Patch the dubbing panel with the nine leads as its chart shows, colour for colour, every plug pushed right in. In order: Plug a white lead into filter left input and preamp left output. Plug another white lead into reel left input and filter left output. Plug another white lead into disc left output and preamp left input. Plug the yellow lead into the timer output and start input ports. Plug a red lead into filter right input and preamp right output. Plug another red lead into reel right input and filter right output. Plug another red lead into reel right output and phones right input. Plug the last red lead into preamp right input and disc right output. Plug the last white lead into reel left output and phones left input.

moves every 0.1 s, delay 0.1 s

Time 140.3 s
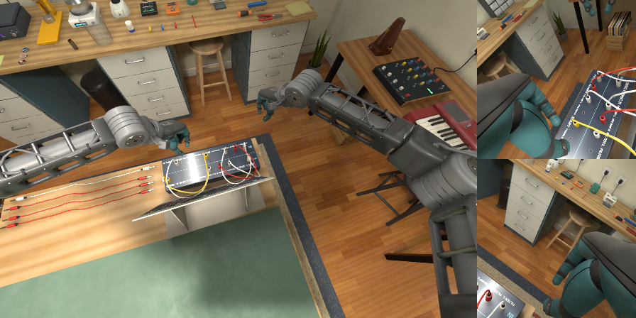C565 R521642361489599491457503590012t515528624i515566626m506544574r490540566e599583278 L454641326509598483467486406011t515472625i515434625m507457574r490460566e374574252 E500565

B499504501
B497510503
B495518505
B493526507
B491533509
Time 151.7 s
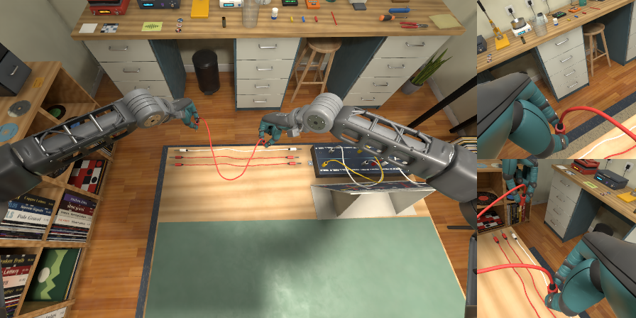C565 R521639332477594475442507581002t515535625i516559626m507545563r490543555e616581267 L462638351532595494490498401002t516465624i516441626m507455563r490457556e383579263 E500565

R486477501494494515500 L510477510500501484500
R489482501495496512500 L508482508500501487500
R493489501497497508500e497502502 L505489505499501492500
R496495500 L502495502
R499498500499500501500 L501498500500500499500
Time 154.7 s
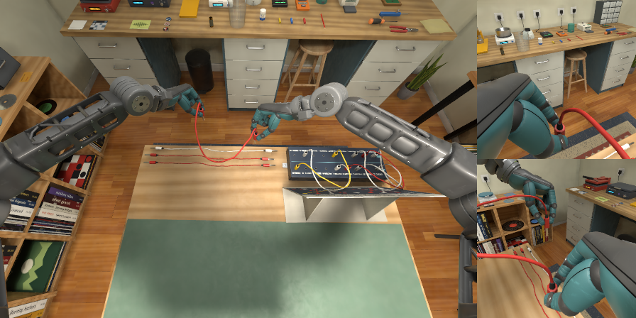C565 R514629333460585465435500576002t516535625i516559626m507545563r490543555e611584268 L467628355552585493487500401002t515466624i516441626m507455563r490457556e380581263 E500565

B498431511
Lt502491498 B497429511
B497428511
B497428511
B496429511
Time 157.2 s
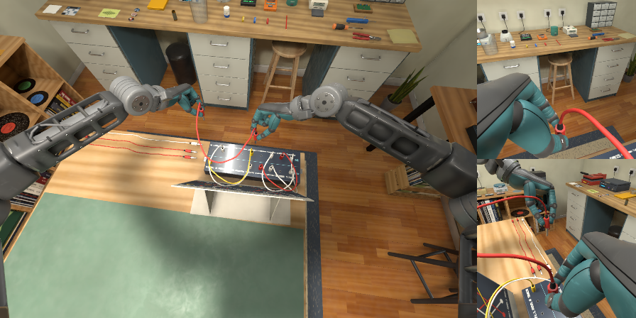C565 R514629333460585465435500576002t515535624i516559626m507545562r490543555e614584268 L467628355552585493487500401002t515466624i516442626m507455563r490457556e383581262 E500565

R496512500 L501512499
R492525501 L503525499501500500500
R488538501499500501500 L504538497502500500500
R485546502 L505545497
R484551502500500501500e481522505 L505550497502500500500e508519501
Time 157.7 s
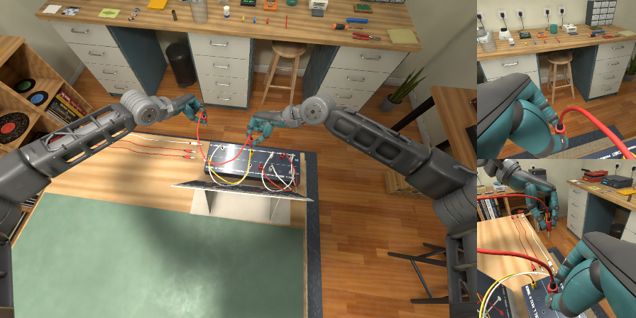C565 R510641333459584464434500576002t515535624i516559626m507545562r490543555e611589269 L468640354552585495487501401002t515466624i516442626m507455563r490457556e384585262 E500565

R485551502500500501500t501511497i501489496 L505551498503500500500e510519502
R488551502t502513496i502487495 L504552498e511521501
R491551501t502515496i502485495 L502552498501499500500t502488497i502510497e513523501
R495546501t502516494i502484494 L501546499t502487496i502512496e513520500
R498539501t503518493i503482493 L500539500501500500500t502485495i502514495e513516501
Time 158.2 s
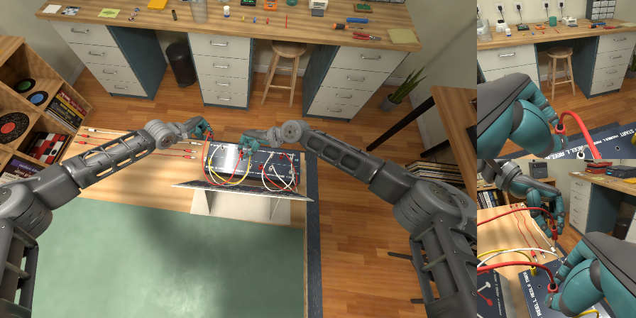C565 R504669334459584464434500575001t515536624i516559626m507545562r490543555e600602271 L470668354552585497488504401002t515465624i516441626m507455563r490457556e390596263 E500565

R499528501t502518493i503481493 L500528500t502484494i502516494
R499518500 L500518500t502486495i502514495
R500509500t501515495i503482493 L500509500t502488496i502513496
Rt501509497i502488496 Lt501492497i501509497
Rt501507498i502490497 L499500501
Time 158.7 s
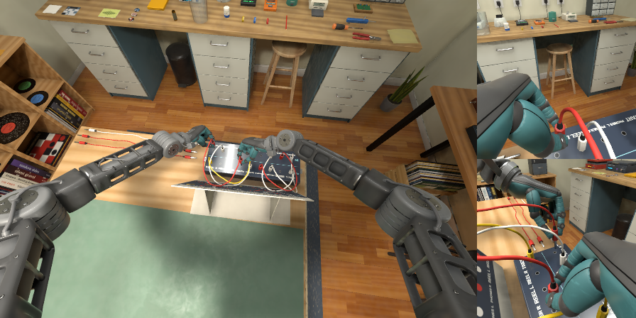C565 R503680334459584464434500575001t515536624i516559626m507545562r490543555e594609269 L470679353552585498488505401002t515465624i516441626m507455563r490457556e395602263 E500565

L499500501
hold
hold
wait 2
R499499501
hold
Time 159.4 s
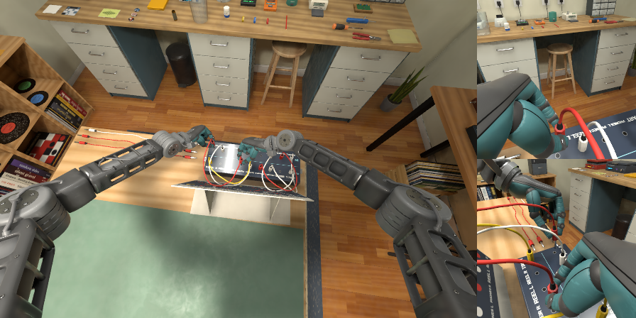C565 R503680334459584464434500575002t515535624i516559626m507545562r490543555e594609269 L470679354552585498488505401002t515466624i516442626m507455563r490457556e395602264 E500565

hold
hold
R500504500500500502500 L497504500
R499508501501500503500 L495507500499500499500
R499509500 L496508499
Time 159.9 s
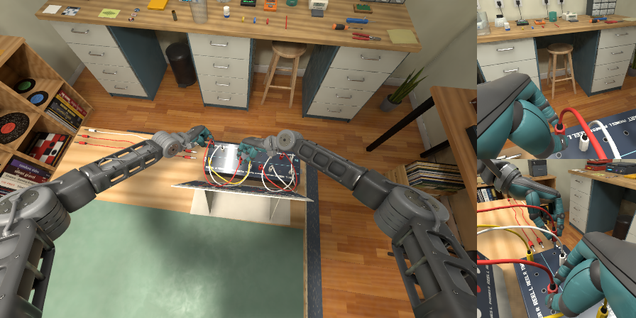C565 R503681334457583464434499575002t515535624i516559626m507545562r490543555e593610269 L469680354552585498488505401002t515466624i516442626m507455563r490457556e395602263 E500565

R499508500 L499507500
R500507501 L500507501
R500507500 L500507500
R500506499 L500506500
R500506500 L501505500
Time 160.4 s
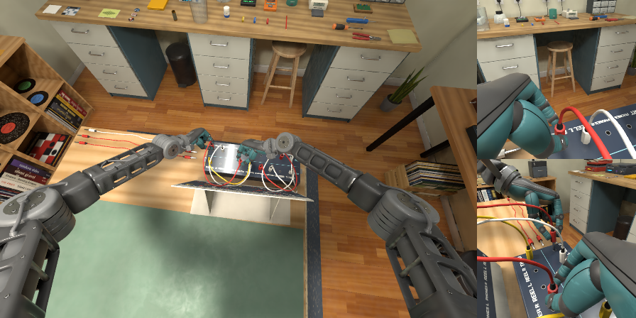C565 R503685334457583465434498575002t515535624i516559626m507545562r490543555e591613268 L469684354553585497488504401002t515466624i516442626m507455563r490457556e396604263 E500565

hold
L500501500
hold
hold
hold
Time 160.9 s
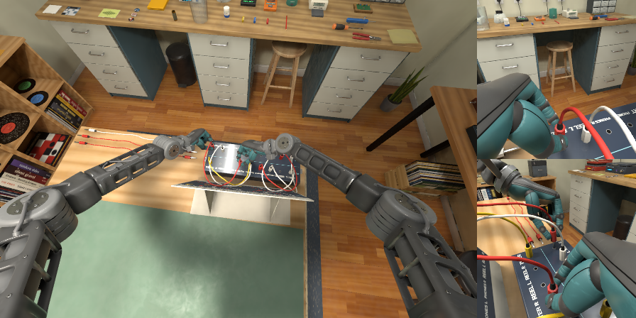C565 R503686334457583465434498575002t515535624i516559626m507545562r490543555e590614268 L469685354553585497488504401002t515466624i516442626m507455563r490457556e397605263 E500565

R500501499t501511497i501488496m500500501r500500501 L500501500t502489497i502510497
R500503499t502516495i503483494 L500503500t502484495i502515495
R501505499 L500504499t503483494i503516494
R501505499i503483493 L499505499t502484495
R500507499t502516494i501482493m500500499 L499508499
R500510499t502520493i502479491 L500510498
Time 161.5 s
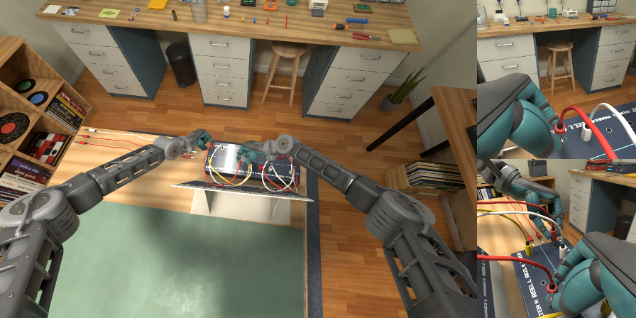C565 R503687334457583465434498575001t515535624i518558626m507545563r490543556e590614268 L469686354553585497488504401002t516465624i516442626m507455563r490457556e398606263 E500565

R501513497t502523491i503476489 L500512497t502480492i503519492
R502513497t503526489i503473487 L500513497t502477491i503523490
R501513497t503528487i497471485 L499514496t503474489i504526488
R502516496t504531485i503467482 L500516495t502471487i503529486
R504516495t504534483i506466481 L501516495t502469485i503532483
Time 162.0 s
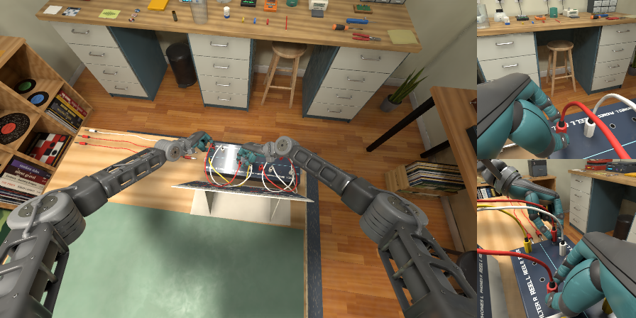C565 R503691334456583465434497575001t516535624i517558626m507545562r490543556e588617267 L468690354553585498488505401001t517464624i520442626m507455563r490457556e399609262 E500565

R504515494 L499513494t502467484i505533482
L499511493
R504510495 L499510494
R503506496 L500506495
R502502497 L501502497e500495504
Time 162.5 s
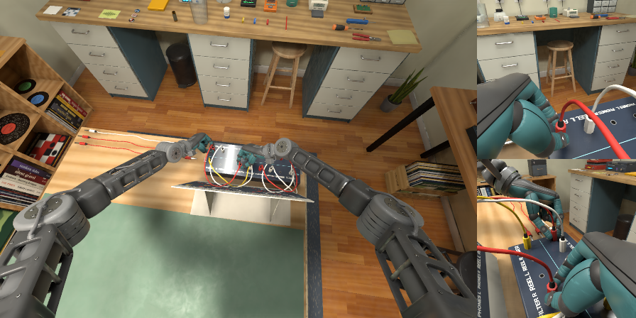C565 R503693334456583465434497575001t516536624i517558626m507545562r490543556e587618266 L468692354554584498488505401000t518464624i517442626m507455563r490457556e400611261 E500565

R501500498 L501500498e500494505
R501498499 L501498499
hold
hold
R501500500t505533485 L501500500t502475489i504526488
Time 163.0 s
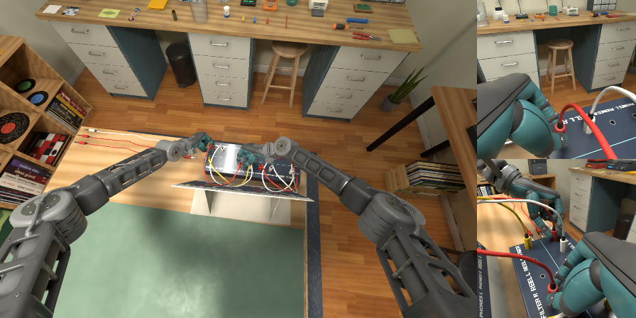C565 R503692334457583465434498575001t514536624i516558626m507545562r490543556e587617267 L469691354553585497488504401000t516464624i516442626m507455563r490457556e400609263 E500565

R501502500t504524490i504474488m500500502r500499502 L501502500t501491497i501509497
Rt502507497i501493496m500499507r500498506 Lt500501500i500499500
R501501500t501494500i499506500m500499507r500498508 L500501499t500503500i499497500
R501500499t501493500i498508500m500499509r500500507 L500500499t500504500i500495500
R502497500t501492500i498508500r500499507 L500498499t499507500i499494499m500501505r500502504
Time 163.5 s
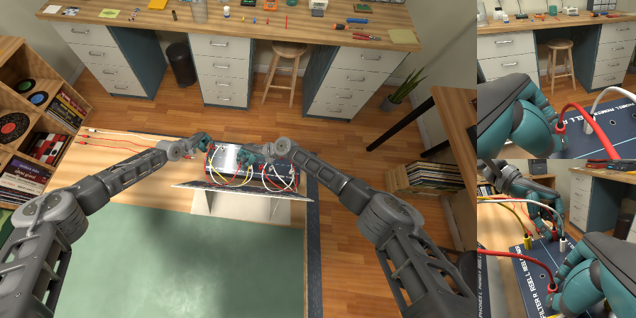C565 R503693334457583465434498575002t514534624i516559625m507544568r490541561e587617267 L469691354553585497488504401004t516466624i516440626m507455563r490457556e400609263 E500565

R506489503t501493501i499504500m500499504e508492503 L495488500t499505500m500501504r500501505
R512479507t500493501m500500502r500499504 L488478501i499498500m500501508r500501505
R517466510501501498500t499494501i500499500 L481466503500500502500r500501506
R521456508502502495500 L479457503500500505500m499499504r500501505
R521450503502503492500t499499500r500501499 L481452504500500507500m499500502r500501504
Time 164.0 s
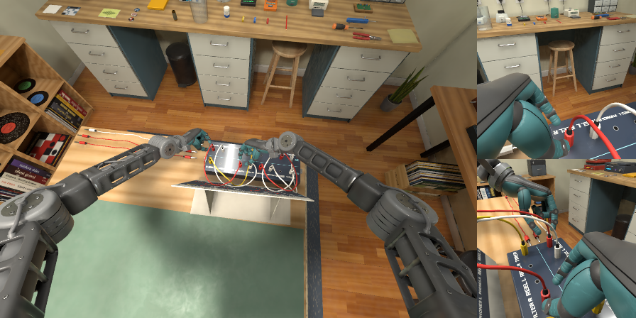C565 R507684336458584465435498576013t516526625i515566625m507543574r490540569e592612268 L464683354552585497488504401012t515472624i515434626m507457570r490459562e394603262 E500565

R518450497502504490500t500503500r500500498e533457505 L484452503500500509500m500500502
R516451493503504488500r500500497e530454503 L485451503500500511500m500500502
R516451492503505488500t500503500r500500498e525457500 L485451504500500512500m500500502e487470500
R516451492502505488500e521461498 L485451504500500512500e490472499
R516451492502505488500 L485452504500500511500e492474499
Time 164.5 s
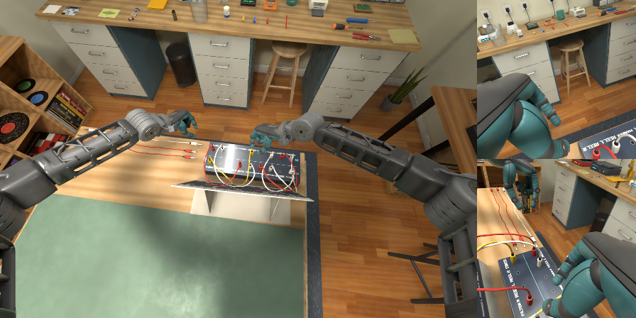C565 R517658336472592474441505581012t515527625i515565625m507544574r490540566e610590270 L454656356536593498488502401012t515472624i515434626m506456573r490460566e384586261 E500565

R516451492503504488500 L486452504500500511500e495474501
R516453492503504488500 L487453504500500511500
R513460493502504489500 L488461503500500510500
R509470495501503492500 L491471502500500507500
R505484498500501496500 L495484501500500504500
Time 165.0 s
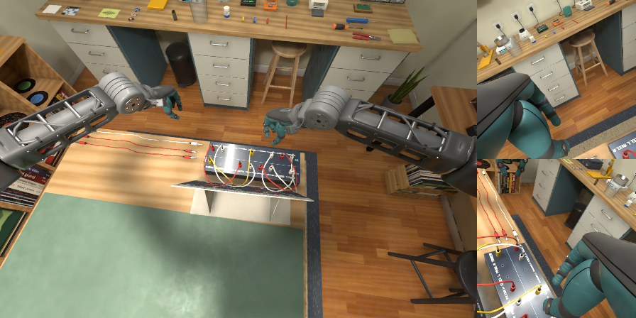C565 R526633332490598481450512586011t515528625i515565625m507544574r490540566e617574268 L445632357517599498488500401012t515472624i515434626m506457574r490460566e381574261 E500565

hold
hold
hold
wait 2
B501502500
B501507499
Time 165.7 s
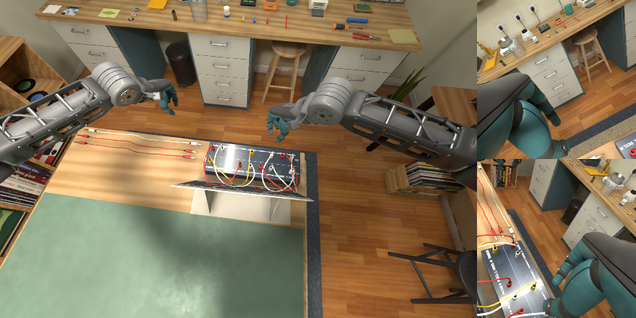C565 R528629331494598481452514586011t515528625i515565625m507544574r490540566e617572268 L444628358513599498488500401012t515472624i515434626m506457574r490460566e381572261 E500565

B502514498
B503521498
L499499501 B504529497
B505536496
R499500500 B506542496
